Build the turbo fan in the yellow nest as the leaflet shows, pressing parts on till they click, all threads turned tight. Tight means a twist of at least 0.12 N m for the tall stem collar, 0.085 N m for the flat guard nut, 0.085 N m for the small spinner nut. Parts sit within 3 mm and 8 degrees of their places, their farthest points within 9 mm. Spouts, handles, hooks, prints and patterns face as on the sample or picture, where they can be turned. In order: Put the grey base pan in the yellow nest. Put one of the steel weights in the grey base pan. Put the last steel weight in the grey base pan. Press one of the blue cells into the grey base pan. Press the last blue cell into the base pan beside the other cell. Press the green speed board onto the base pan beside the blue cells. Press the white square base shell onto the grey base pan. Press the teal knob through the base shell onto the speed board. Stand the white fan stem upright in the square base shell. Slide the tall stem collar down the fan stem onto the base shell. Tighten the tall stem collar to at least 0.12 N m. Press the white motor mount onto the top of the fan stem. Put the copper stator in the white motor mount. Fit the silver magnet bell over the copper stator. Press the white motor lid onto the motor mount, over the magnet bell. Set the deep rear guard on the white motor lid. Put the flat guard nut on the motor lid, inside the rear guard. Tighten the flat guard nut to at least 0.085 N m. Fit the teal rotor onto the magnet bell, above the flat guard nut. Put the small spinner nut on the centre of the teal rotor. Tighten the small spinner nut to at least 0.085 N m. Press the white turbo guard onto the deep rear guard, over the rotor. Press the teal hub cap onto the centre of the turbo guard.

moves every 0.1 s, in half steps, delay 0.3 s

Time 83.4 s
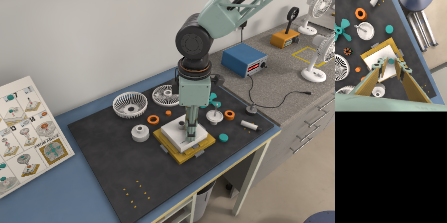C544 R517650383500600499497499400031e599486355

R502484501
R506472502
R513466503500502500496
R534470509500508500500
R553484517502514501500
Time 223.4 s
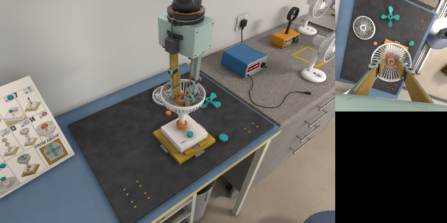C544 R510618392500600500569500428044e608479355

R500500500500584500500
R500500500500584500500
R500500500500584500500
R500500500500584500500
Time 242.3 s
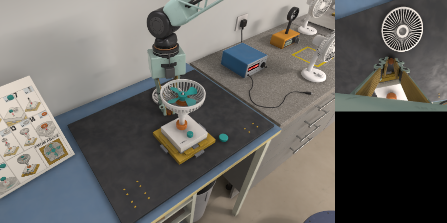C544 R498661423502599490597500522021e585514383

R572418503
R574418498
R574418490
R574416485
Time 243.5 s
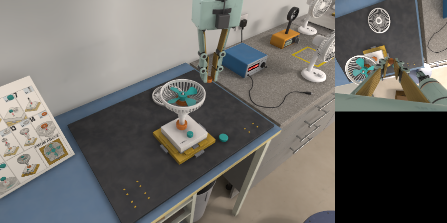C544 R533612412500600491598502522021e622474368

R416500445
R421510455
R438514471
R461512482
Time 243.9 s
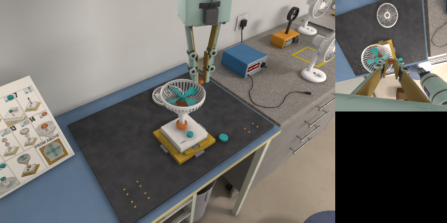C544 R521605399503600491597499522021e619473360

R481506492
hold
hold
hold
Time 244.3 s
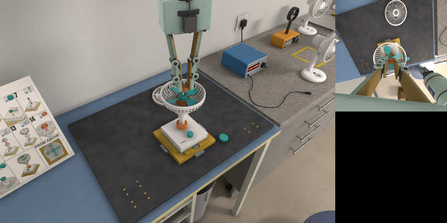C544 R511607393503599490597499522021e609479359

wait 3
R498512499
R498520499
R498522499
R500514500
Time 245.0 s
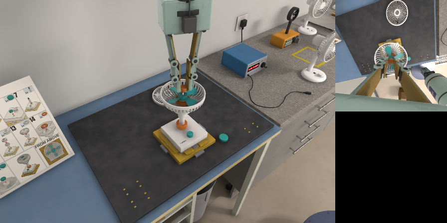C544 R510607393502599490597500522021e609479359

hold
hold
R500500500
hold
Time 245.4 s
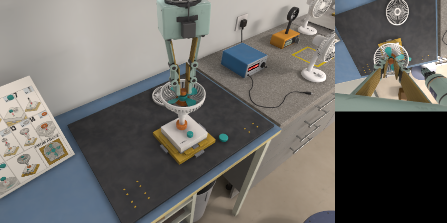C544 R510610393502599490597500522021e608480359

hold
hold
R500500500500500500510
R500500500500500500508
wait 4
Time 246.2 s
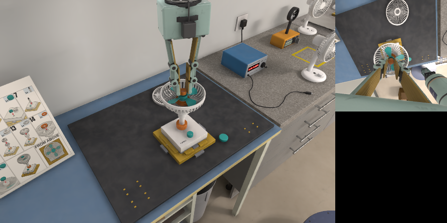C544 R510610393502599490597500522028e608480359

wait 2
R498502499505464504500
R500504497509426508500
R501504496511406509500
R501500498512406507500
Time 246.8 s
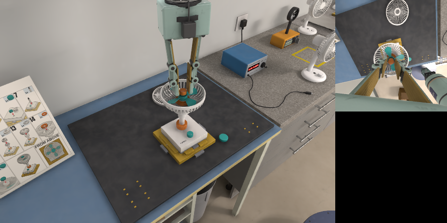C544 R510610393502599490597500522030e608480359

R501498498510432503500
R500498497506468502500
hold
hold
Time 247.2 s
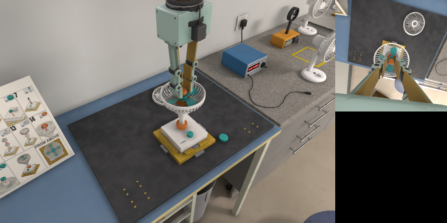C544 R510611393501600497568501573030e610478356

R500500500500502500485
hold
hold
hold
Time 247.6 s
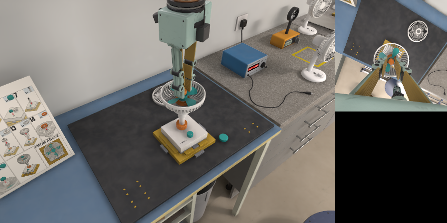C544 R510611392500600500557500582030e611477354

hold
hold
hold
R500500500500500500504
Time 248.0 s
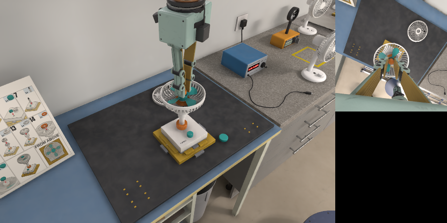C544 R510611392500600500557500582022e611477354

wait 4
R500502500500534500500
R500502500500568500500
R500504500500584500500
R500504500500584500500
R500504500500584500500
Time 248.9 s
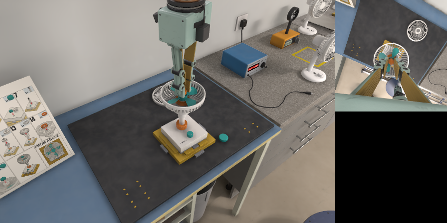C544 R510611392500600500564500577021e611477354

R500504500500584500500
R500504500500584500500
R500504500500584500500
R500504500500584500500
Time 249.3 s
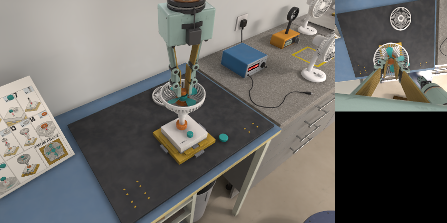C544 R510611392500600500596500526021e611477354

R500504500500584500500
R500504500500584500500
R500504500500584500500
R500504500500584500500
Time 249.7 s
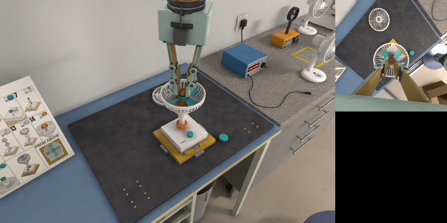C544 R510611392500600500594500466021e611477354

R500504500500584500500
R500504500500584500500
R500504500500586500500
R500504500500586500500
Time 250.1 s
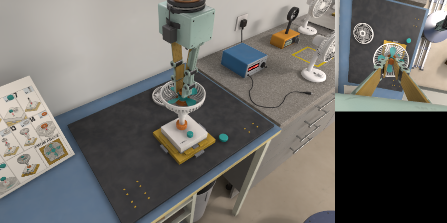C544 R510611392500600500564500423021e611477354

R500504500500584500500
R500504500500584500500
R500504500500584500500
R500504500500584500500
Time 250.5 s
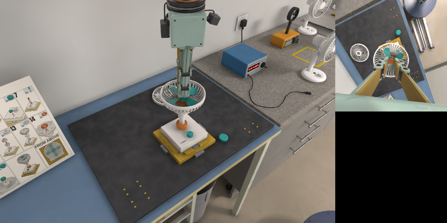C544 R510611392500600500508500400021e610477354

R500502500500584500500
R500502500500584500500
R500502500499584502500
R500502500499584502500
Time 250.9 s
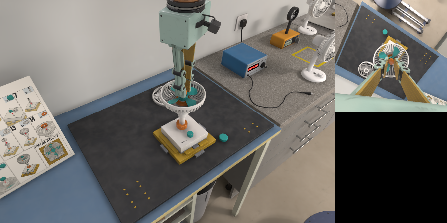C544 R510611392500600500442500418021e610477354

R500502500500584500500
R498502499500584500500
R498502499500584500500
R500502500500584500500
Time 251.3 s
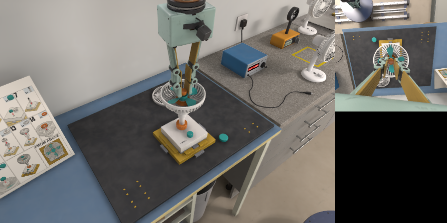C544 R510611392500600500406500466021e611477354

R500502500500584500500
R500502500500584500500
R500502500500584500500
R500502500500584500500
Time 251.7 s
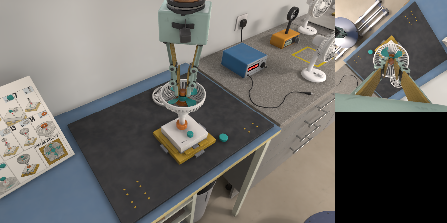C544 R510611392500600500403500526021e610477354

R500502500500584500500
R500502500500584500500
R500502500500584500500
R500502500500584500500
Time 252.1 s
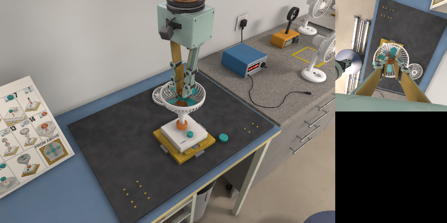C544 R510611392500600500436500577021e610477354

R500502500500574500500
R500502500500542500500
R500502500500514500500
hold
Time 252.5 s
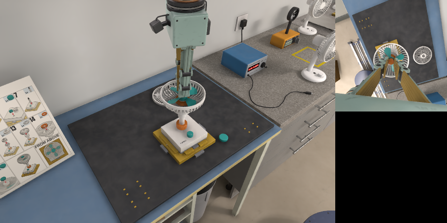C544 R510611392500600500492500600021e610477354

hold
R500502500500498500510
R500502500500498500508
hold
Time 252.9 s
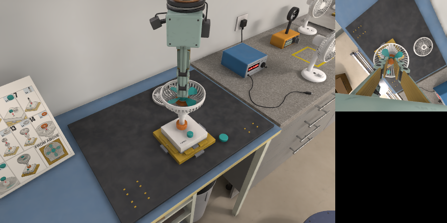C544 R510611392500600500511500599021e610477354

hold
R500500500500500500500
hold
hold
hold
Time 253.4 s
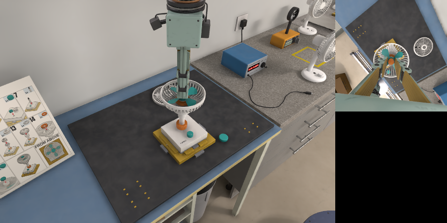C544 R510611392500600500511500599030e610477355

R500500500500466500500
R500500500500432500500
R500500500500414500500
R500500500500414500500
R500500500500414500500
R500500500500416500500
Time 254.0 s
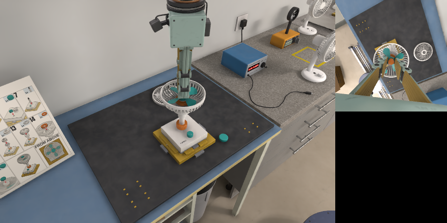C544 R510611392500600500488500599030e610477355

R500500500500416500500
R500500500500416500500
R500500500500414500500
R500500500500414500500
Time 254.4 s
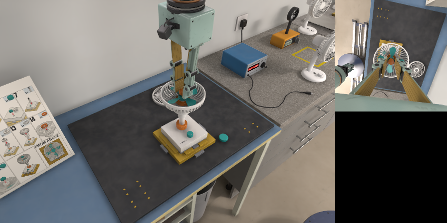C544 R510611392500600500432500573030e610477354

R500500500500416500500
R500500500500416500500
R500500500500416500500
R500500500500416500500
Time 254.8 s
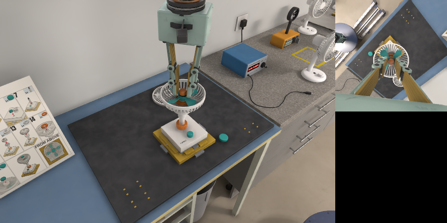C544 R510611392500600500404500528030e610477354

R500500500500414500500
R500500500500414500500
R500500500500416500500
R500500500500416500500
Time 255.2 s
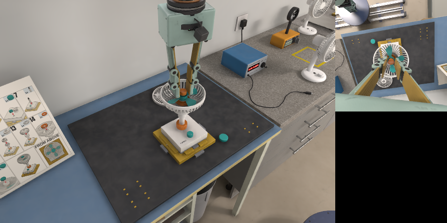C544 R510611392500600500408500461030e610477354

R500500500500414500500
R500500500500414500500
R500500500500416500500
R500500500500416500500
